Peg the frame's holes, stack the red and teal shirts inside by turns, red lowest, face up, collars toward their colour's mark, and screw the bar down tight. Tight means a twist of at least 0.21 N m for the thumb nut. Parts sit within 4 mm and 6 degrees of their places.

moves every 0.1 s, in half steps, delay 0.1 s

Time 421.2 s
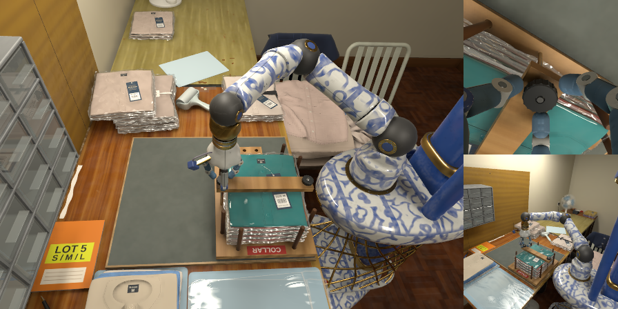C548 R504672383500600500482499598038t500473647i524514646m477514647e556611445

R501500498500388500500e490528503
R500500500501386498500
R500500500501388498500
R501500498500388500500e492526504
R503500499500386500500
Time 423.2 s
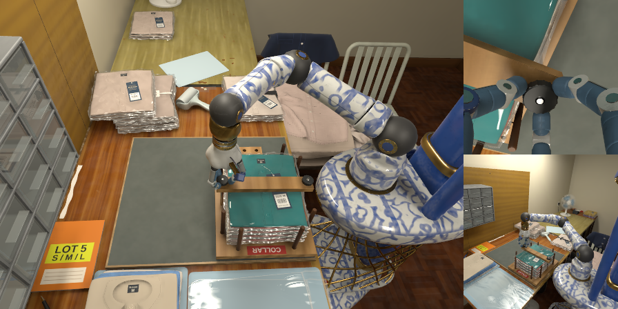C548 R504672383500600500400500508029t500477647i518510647m480512647e553621446

R499500502500610500500t500511496i489495494m513492494
R499498502500612500500
R499498502500610500500i488496495e508476496
R499498502500610500500i488497495m511491495
R499498502500610500500i488498495
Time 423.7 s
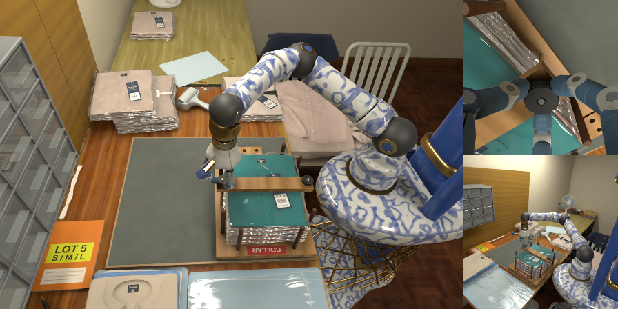C548 R504672383500600500466500594025t500480646i519508646m482512646e555614445

R499498502501610503500e510474495
R501498503502612501500
R501498503500612500500
R502498501500610500500
R502498501500610500500e512472489
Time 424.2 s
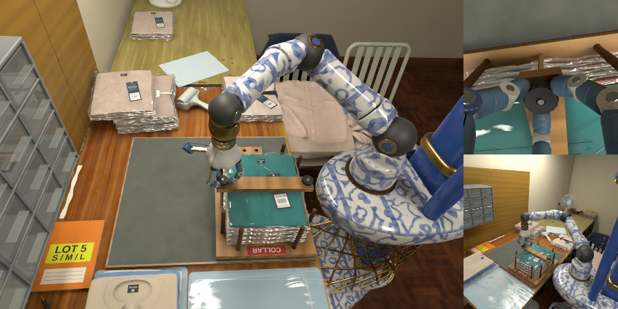C548 R504672383500600500565500576025t500480646i518508646m482512647e558606443

R502498501502610501500
R504498501502610501500
R504500501500610500500e513468486
R502500501500610500500
R503498499500610500500
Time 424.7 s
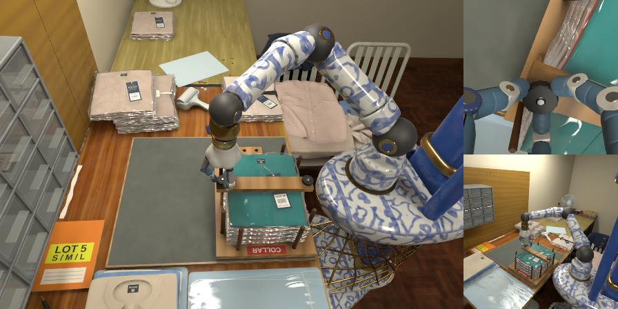C548 R504672383500600500598500482025t500480646i518508646m482511647e561598439

R503498499502612501500i489499496e514470477
R503498499500612500500
R503498499500610500500
R503498499500610500500
R501498498500610500500e512476472
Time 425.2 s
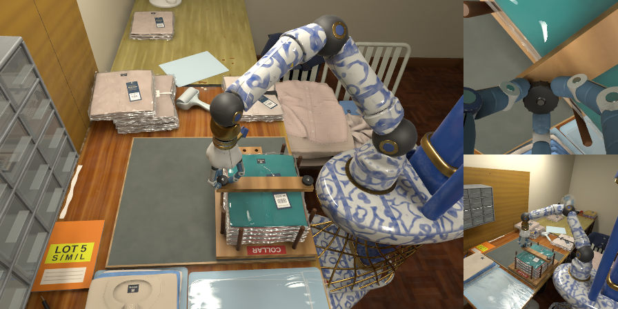C548 R504672383500600500533501406025t500480646i518509646m482511647e565589433

R501498498500610500500
R501500498500610500500
R499500497500604500500
R499498497500564500500
R498498499500522500500
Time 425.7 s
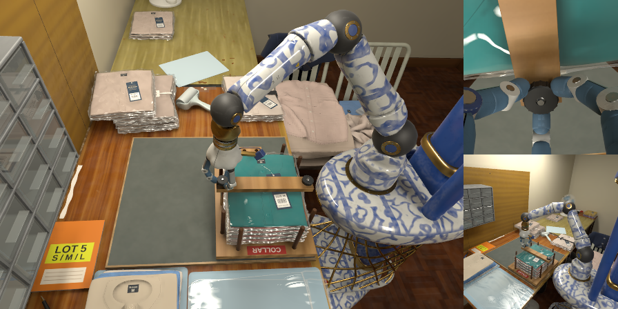C548 R504672383500600501440500420025t500480646i518509646m482511647e569583424

Rm513492494
hold
Rt500507497i492499497m510494495
R500498500500496500500t500502499i497500499m503498499
R500500500500494500500t500499500i501500500m499500500
R498500499500494500500t500499500i501501500m499500500
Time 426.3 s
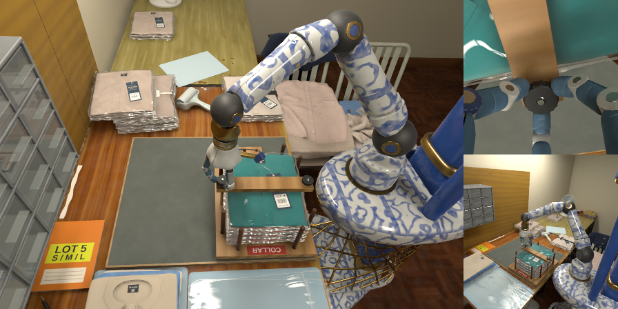C548 R504672383500600501437500423026t500480646i518509646m481512647e569582423

R498500499500488500500t500498500i502501500m499501500
R500500500500450500500t500498500i502502500m498501500e491514520
R500500500500408500500t500496500i503503500m496502500
R499500502500390500500t500496499i503503500
R500500500500386500500t500497500
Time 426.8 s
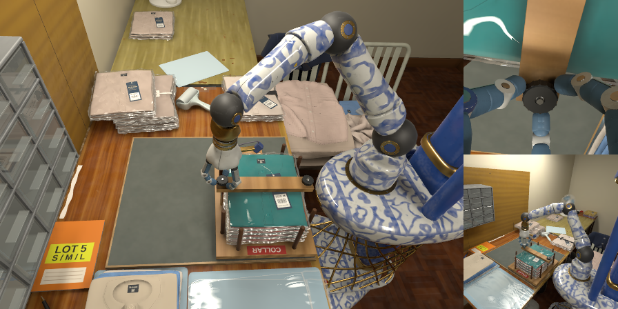C548 R504672383499600501481500402034t500475647i522511646m478513647e568585427

R501500503501388498500e485530533
R499500502501388498500m500500499
R499500502500388500500i500501500
R500500500500388500500
R500500500500388500500e485534526
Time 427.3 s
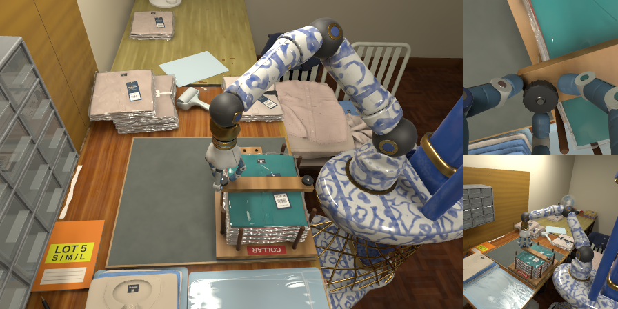C548 R504672383500600501577501436038t500473647i523513646m477514646e564592435

R500500500500388500500
R500500500500386500500
R500500500500388500500
R498500499500388500500e486536516
R498500499500388500500
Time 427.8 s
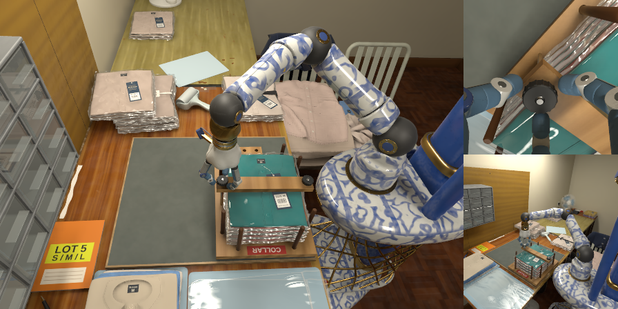C548 R504672383500600501593500537038t500473647i523513646m477514646e560600441

R500500500500388500500
R501498498500386500500e487534513
R501500498501386498500
R500502500501388498500
R500500500500388500500
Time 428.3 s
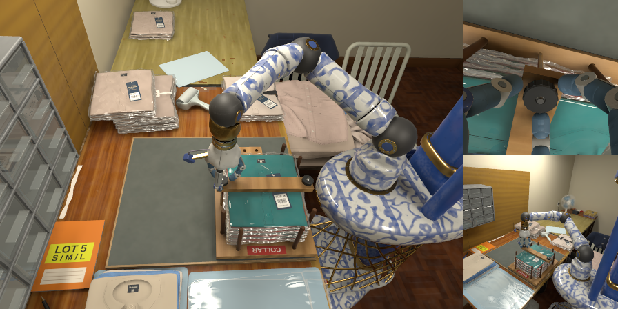C548 R504672383500600501523499597038t500473647i523513646m477514646e557610444

R501498498498388499500e489532507
R501500498500388500500
R500500500500386500500
R500500500500386500500
R500500500500388500500e491526501
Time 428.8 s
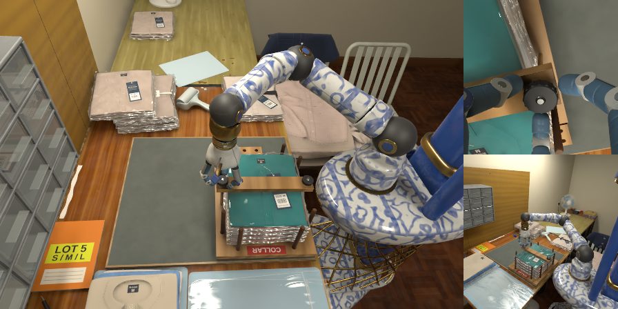C548 R504672383500600500426499567038t500473647i523513646m477514646e554617446

R501500498500388500500
R502500501500388500500
R502500501500386500500e492524499
R502500501501394498500
R500500500502436501500
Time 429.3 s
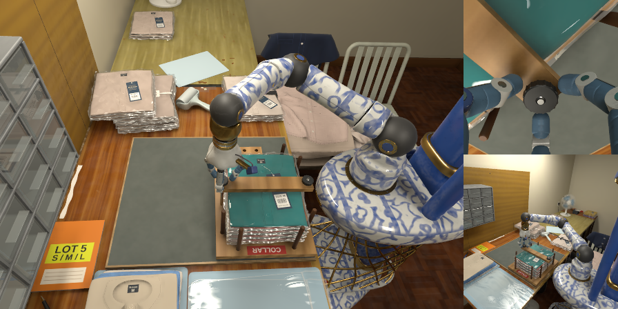C548 R504672383500600500410500457038t500473647i523513646m477514646e552623447

R500500500502478501500
hold
hold
R500500500500502500500t500503500i498499500m502499500
R500500500500504500500t500505500i496498500m504498500
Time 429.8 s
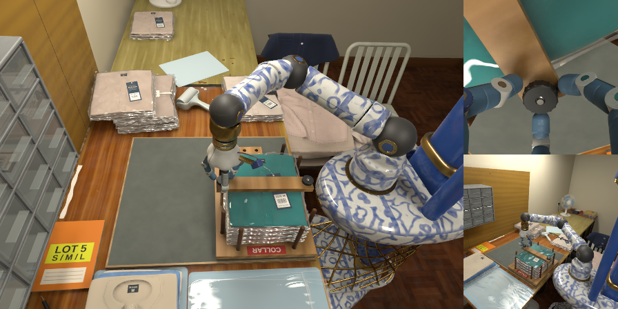C548 R504672383500600501419500441038t500473647i523513646m477514646e552625446

R500500500500506500500t500505500
R500498500500514500500t500505500i496498500m504498500
R500498500500550500500t500505500i496498500m504498500
R500500500500590500500t500501500i496497500m499500500e504490501
R500500500500610500500t500502499i499499499m500498499
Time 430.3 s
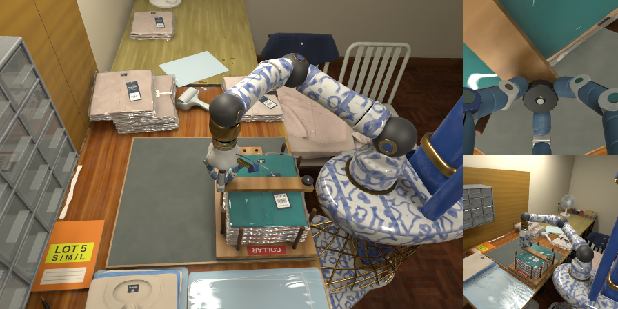C548 R504672383500600501410500457028t500478647i519511647m481513647e552623446

R498500499500614500500t500505498i495497498m505495498
R500500500499614502500t500509497i491496496m510493496e506480500
R500500500499614502500t500511496i489495495m512493495
R498500499500614500500
R498498499500614500500e508478496
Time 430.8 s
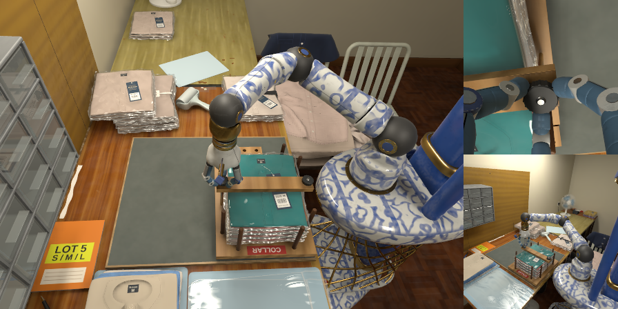C548 R504673383500600501419499558026t500480647i518510646m481511646e554618446

R500500500499614502500
R499500502499614502500t500509496
R499498502500614500500e510474495
R499500502500614500500
R500500500500614500500
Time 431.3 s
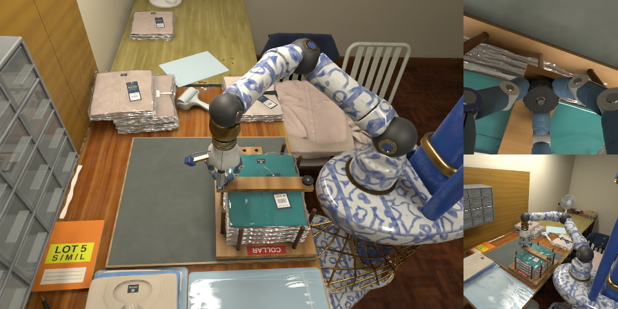C548 R504673383500600501513500599026t500480647i518510646m481512646e556611445

R500498500500616500500e511470491
R499498502500614500500
R501500503500614500500
R502498501500614500500
R502498501500614500500e513470486
